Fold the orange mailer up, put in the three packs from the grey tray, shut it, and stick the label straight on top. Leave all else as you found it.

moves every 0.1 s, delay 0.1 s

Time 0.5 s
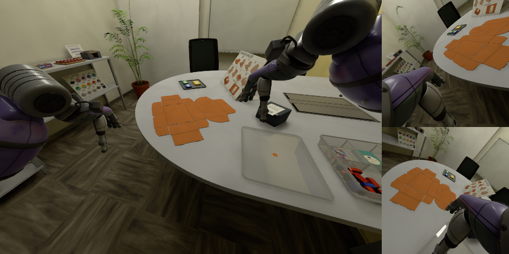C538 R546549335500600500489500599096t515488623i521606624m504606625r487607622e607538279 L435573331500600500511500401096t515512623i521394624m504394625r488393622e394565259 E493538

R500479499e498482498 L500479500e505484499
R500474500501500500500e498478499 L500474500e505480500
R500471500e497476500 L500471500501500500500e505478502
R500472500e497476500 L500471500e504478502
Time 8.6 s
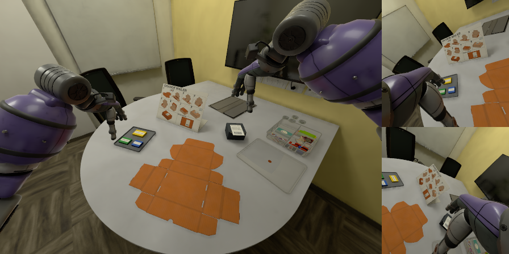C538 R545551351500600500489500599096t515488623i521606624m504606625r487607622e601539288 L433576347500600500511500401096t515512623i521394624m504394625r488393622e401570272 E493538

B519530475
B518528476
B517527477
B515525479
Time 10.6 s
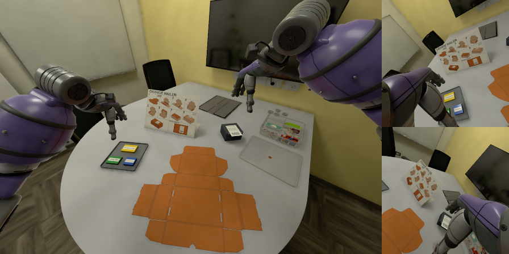C538 R545551351500600500489500599096t515488623i521606624m504606625r487607622e602539288 L433576347500600500511500401096t515512623i521394624m504394625r488393622e402570270 E493538

hold
hold
E501509
E502530
E503552
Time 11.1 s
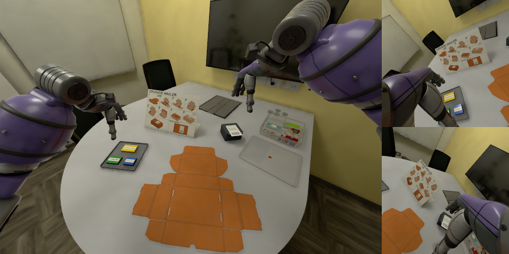C539 R545551351500600500489500599096t515488623i521606624m504606625r487607622e602538288 L433576347500600500511500401096t515512623i521394624m504394625r488393622e403570271 E493538

E503560
E502547
hold
hold
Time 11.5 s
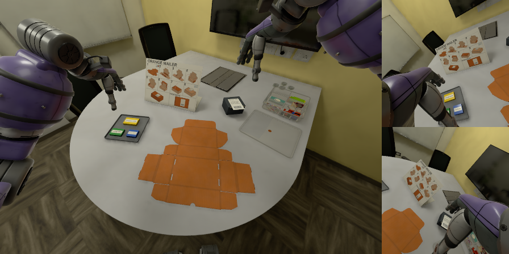C551 R546547353500600500490500600096t515488623i521606624m504606625r487607622e603534289 L434571350500600500510500400096t515512623i521394624m504394625r488393622e403565273 E494551

hold
hold
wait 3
Ri499500500m500495500r500499500
Ri497500500m500471496r500482501
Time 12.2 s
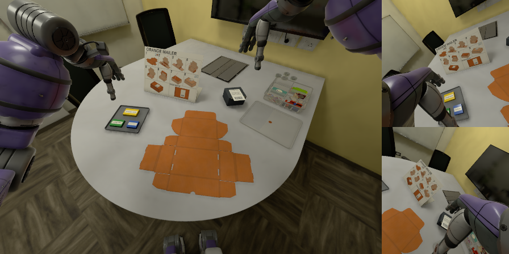C553 R546546353500600500490500600096t515488623i521606624m504605625r487606622e603534289 L434571350500600500510500400096t515512623i521394624m504394625r488393622e403565274 E494552

Ri495500500m501447477r501452490
Rm502449460r502439461
Ri497500500m502471457r502459450
Rm501491473r502485463
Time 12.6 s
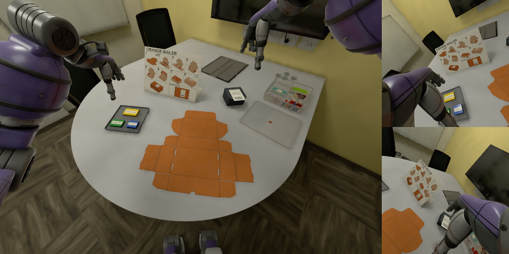C553 R546546353500600500490500600072t515488623i516604624m506545586r489542585e603534289 L434571350500600500510500400096t515512623i521394624m504394625r488393622e403565274 E494552

Rm500499490r501498482
Rm500499497r500500493
Rr500500496
R499501500
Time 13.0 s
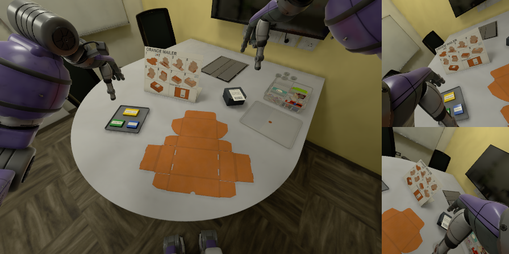C553 R546546353500600500490500600072t515488623i515605624m506544575r490540567e603534289 L434571350500600500510500400096t515512623i521394624m504394625r488393622e403565274 E494552

R496502499499500502500
R492505497497499505500
R488508496495499508500
R483510495493499511500e500503500
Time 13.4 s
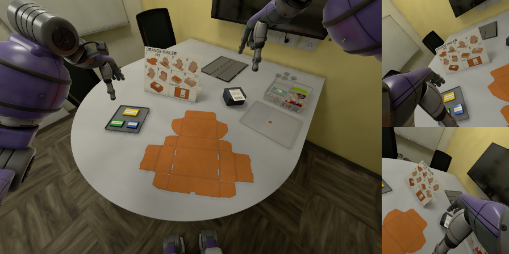C553 R544548352495600498489502599071t515488623i515605624m506543575r490540566e602534289 L434571350500600500510500400096t515512623i521394624m504394625r488393622e403565274 E494552

R478511492490499514500e500503500
R475512490488499516500e500504500
R471512488486500519500e499507500
R468511486484501522500e499509500
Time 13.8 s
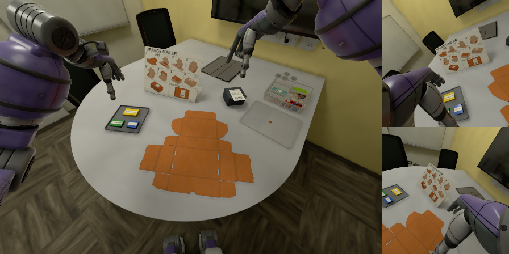C553 R532553347472594481486516598071t515488623i515605624m506543575r490540566e602537290 L434571350500600500510500400096t515512623i521394624m504394625r488393622e403565274 E494552

R465508484481502525500e499510500
R464505482477504527500e499511500
R464498483474506528500e498511500
R466493485471508530500e498512499
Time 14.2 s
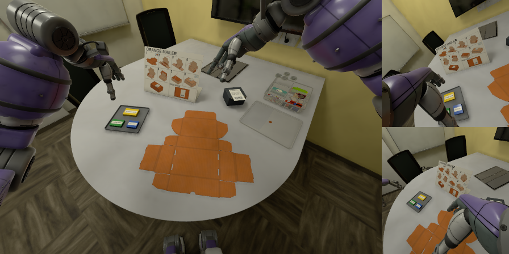C553 R516554339440568458481539590071t515488623i515605624m506543575r490540566e601541290 L434571350500600500510500400096t515512623i521394624m504394625r488393622e403565274 E494552

R467488488467510532500e498514499
R471483494464512532500e499514498
R476480501460513532500e498514499
R482477510457515533500e498514498
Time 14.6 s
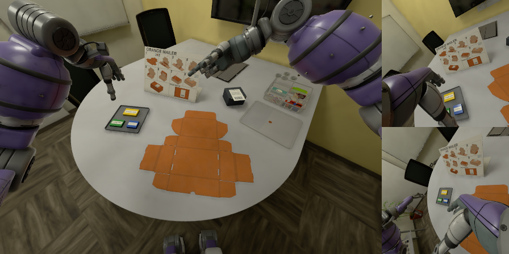C553 R503545336414509450469568567071t515488623i515605624m506543575r490540566e600546289 L434571350500600500510500400096t515512623i521394624m504394625r488393622e403565274 E494552

R489478520452517533500e498516497
R498481531450518532500e498516496
R507489541446519532500e498517496
R514500548445519531500e498517495
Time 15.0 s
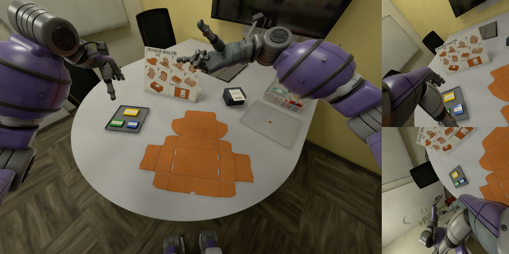C553 R501535350417445490444580522071t515488623i515605624m506543575r490540566e599553288 L434571350500600500510500400096t515512623i521394624m504394625r488393622e403565274 E494552

R522514554442519531500e498518495
R528529557440519531500e498517494
R532546554440519530500e498517494
R535560549439519530500e498517493
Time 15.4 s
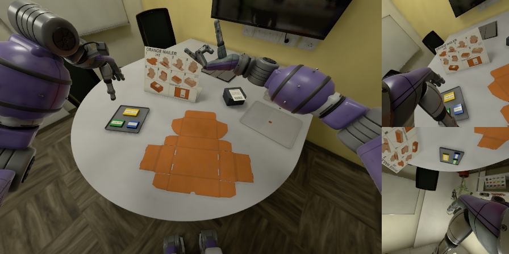C553 R511542372448435555418555487071t515488623i515605624m506543575r490540566e599558287 L434571350500600500510500400096t515512623i521394624m504394625r488393622e403565274 E494552

R536574540439519529500e498517492
R536585529439519529500e498517492
R533591515441519528500e498516491
R531595503442520527500
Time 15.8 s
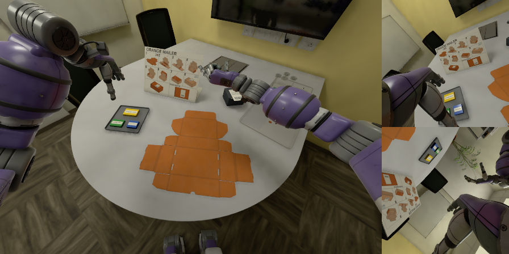C553 R530582389490502600401494491071t515488623i515605624m506543575r490540566e598566283 L434571350500600500510500400096t515512623i521394624m504394625r488393622e403565274 E494552

R531590494444522525500
R534579491448524522500e497516492
R535553492459522514500e495516492
R534533493467518509500e495514493
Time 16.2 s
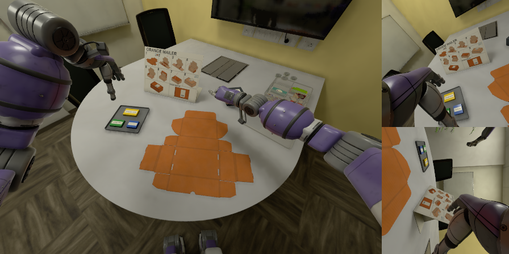C553 R544616385508567574410473535071t515488623i515605624m506543575r490540566e596572279 L434571350500600500510500400096t515512623i521394624m504394625r488393622e403565274 E494552

R532516494474514506500e495510496
R529514490476510505500e496510496
R524510487479506506500e496508496
R520508484480504507500e496507496
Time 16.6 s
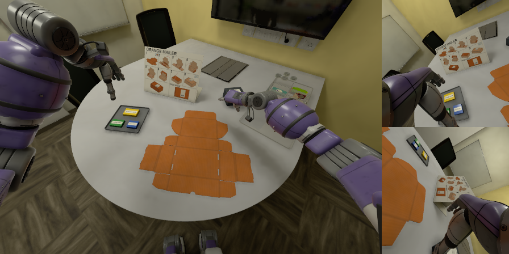C553 R556623380510589544420481556071t515488623i515605624m506543575r490540566e595576278 L434571350500600500510500400096t515512623i521394624m504394625r488393622e403565274 E494552

R515505482482503508500e497506496
R511505480483501508500e498507496
R509502482486500508500e498506497
R507502483488499507500e498505497
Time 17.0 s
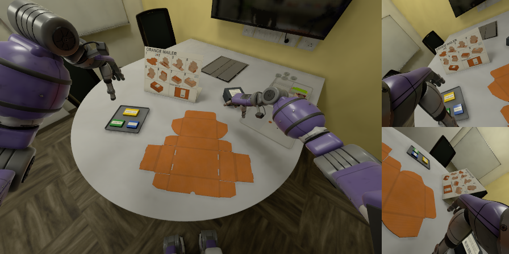C553 R561625371500598522423486562071t515488623i515605624m506543575r490540566e594579276 L434571350500600500510500400096t515512623i521394624m504394625r488393622e403565274 E494552

R505500485491499506500e498503497
R503500487492499506500e498503497
R503499490494499505500e499502499
R502500493496499503500e500502499
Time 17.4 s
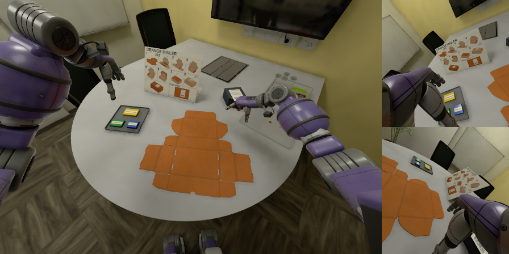C553 R562625366491599511423486562071t515488623i515605624m506543575r490540566e593580275 L434571350500600500510500400096t515512623i521394624m504394625r488393622e403565274 E494552

R501499496498499502500e500501500
hold
hold
hold
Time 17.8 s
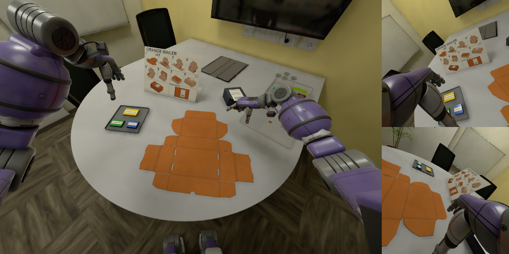C553 R562625365489599509423486562071t515488623i515605624m506543575r490540566e593580275 L434571350500600500510500400096t515512623i521394624m504394625r488393622e403565274 E494552

Lt505497501i500497499m500499500
Lt534476502i501487494m500492499r500497499
Lt556446489i503478488m500478495r499488496
Lt551421468i505469477m500466486r497476488
Lt513414454i504476480m500469484r496473484
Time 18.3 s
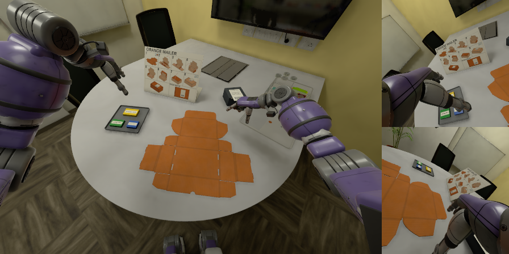C553 R562625365489599509423486562071t515488623i515605624m506543575r490540566e593580275 L434571350500600500510500400075t574460612i524372612m504370620r486379616e403565274 E494552

Lt484437463
Lm500490491r498490492
Lt486489495m500493493r499493492
Lt493496498i501496496r499494494
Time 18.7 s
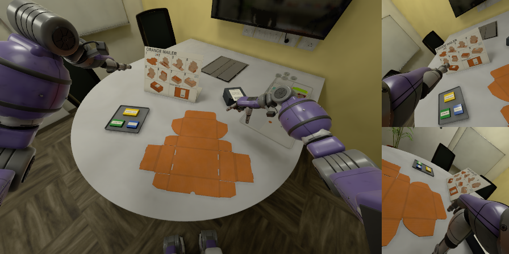C553 R562625365489599509423486562071t515488623i515605624m506543575r490540566e593580275 L434571350500600500510500400029t559398576i526361602m504349604r483359602e403565274 E494552

R500503500t500505501i500490501 L505510496502499500500
R499508501t500511501i500485501 L515529488505498501500i501497496
R498513501t500512501i500485496 L523544482507496502500i500497496r500499498
R497513501t500511499i500487488 L526548480508496502500
